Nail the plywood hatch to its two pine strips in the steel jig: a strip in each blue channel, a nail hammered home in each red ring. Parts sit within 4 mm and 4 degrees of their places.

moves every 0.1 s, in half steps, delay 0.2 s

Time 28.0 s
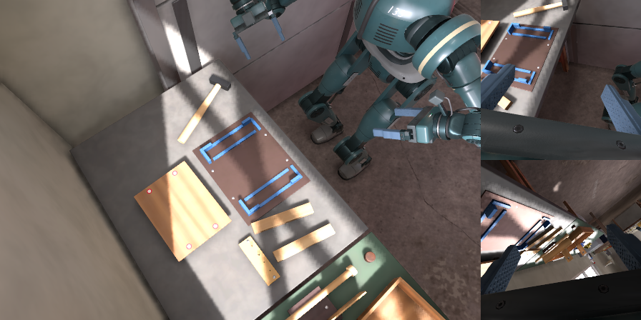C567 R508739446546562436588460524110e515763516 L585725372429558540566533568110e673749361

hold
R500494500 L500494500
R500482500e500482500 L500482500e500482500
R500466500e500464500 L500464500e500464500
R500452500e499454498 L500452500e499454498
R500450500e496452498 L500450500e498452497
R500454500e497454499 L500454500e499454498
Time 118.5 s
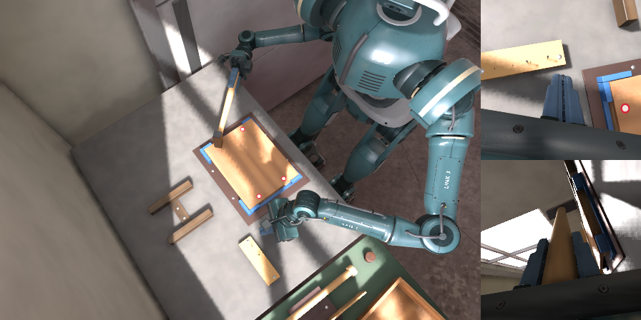C567 R477774435473500404516599495029e566765490 L501775309449585488478500597001e602722297

R480364505464504505500
R503516498514496496500
R528672493560490488500
R522620499529494495500
R498466501467502507500
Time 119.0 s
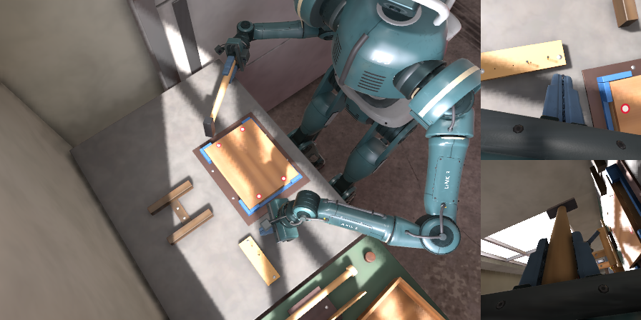C567 R476772434473509404520598503030e566763494 L501775309449585488478500597001e602722297

R478380506452508509500
R475356505461506509500
R504514500517498497500
R529672495562490487500
R521622500530494492500
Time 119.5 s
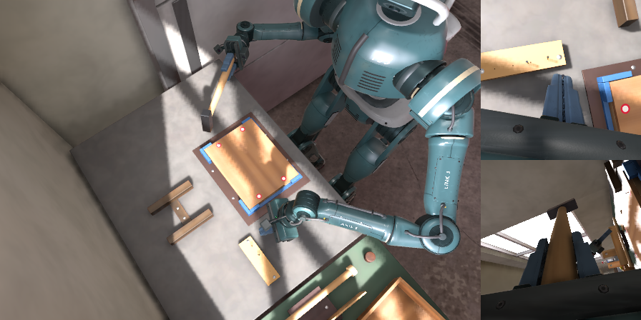C567 R474759435471492405515598487029e565764491 L501775309449585488478500597001e602722297

R497466502467502507500
R480378505450508510500
R477358504461506509500
R504516500517498497500
R529676495564490486500
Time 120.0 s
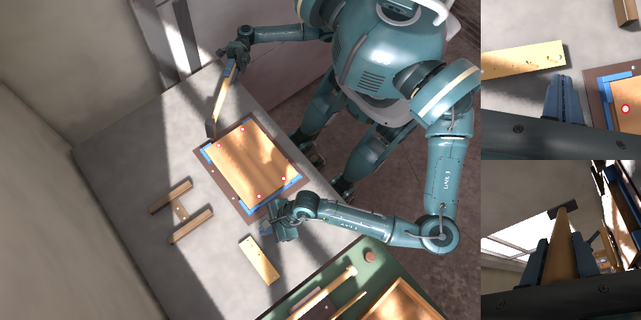C567 R474755435470483406514597479029e565765489 L501775309449585488478500597001e602722297

R525650499541492490500
R507532500489500504500
R498498501483504503500
R499502503497502499500
hold
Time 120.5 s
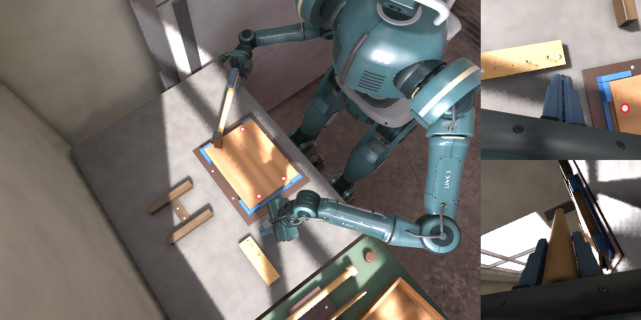C567 R477776434472500404517598495029e567764490 L501775309449585488477500597001e602722297

hold
R497474502493502500500
R490436503482506501500
R480374505466508506500
R478364506465506507500
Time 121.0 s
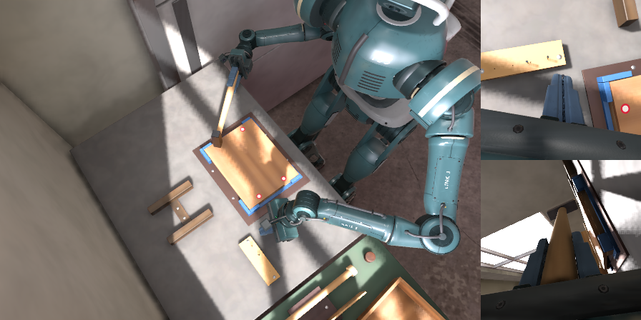C567 R476770435470497405518598492029e567764491 L501775309449585488478500597001e602722297

R503516498513496499500
R530672492560488488500e500476556
R522620499530492492500e504486528
R498466504467502507500e506512471
R478380506453508511500e502518464
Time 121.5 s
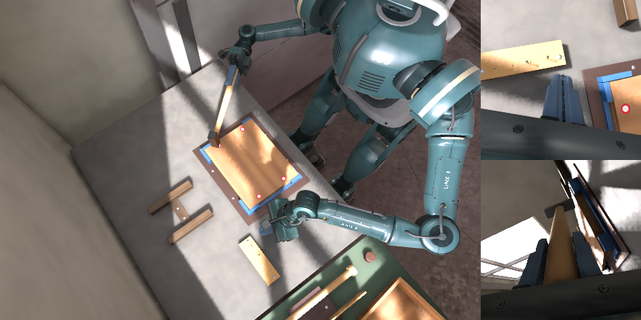C567 R477774435472506404520598501031e566762495 L501774310449585488478500597001e602722297

R475358505462506510500e492512482
R503514498517496497500e497490523
R531670494564488486500e502476547
R522620499530494492500e508492514
R497468502467504507500e509516464
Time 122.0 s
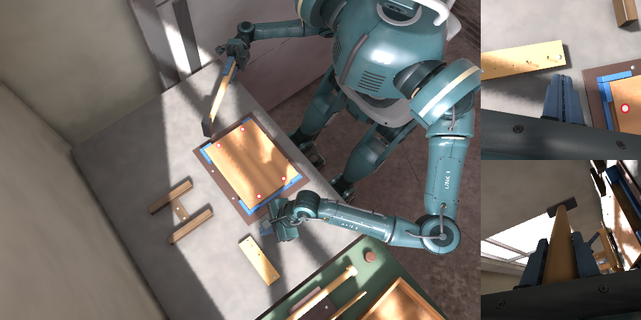C567 R476773435472509404521598503031e566762497 L501775309449585488478500597001e602722297

R478380506452510509500e502518464
R475356505462506510500e492510482
R504514500517496497500e497490523
R531676494564488486500e499476547
R527652498541492490500e506490518
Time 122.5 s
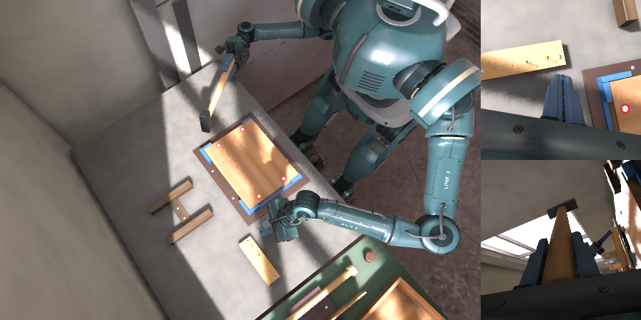C567 R474760435470492405516598486029e566763493 L501774309449585488478500597001e602722297

R507534500489502504500e509512472
R497500502483506503500e509510476
Re504502495
R499504503e502498503
Re503498505
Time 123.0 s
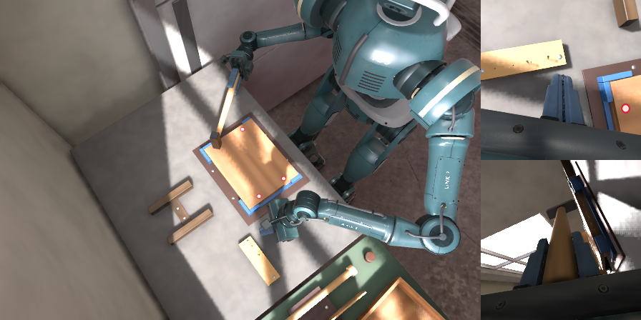C567 R477776435471500404519598494029e567763492 L501775309449585488477500597001e602722297

hold
hold
R497474502496498505500
R490436503485500511500
R480372505468504512500
R480362505464504509500
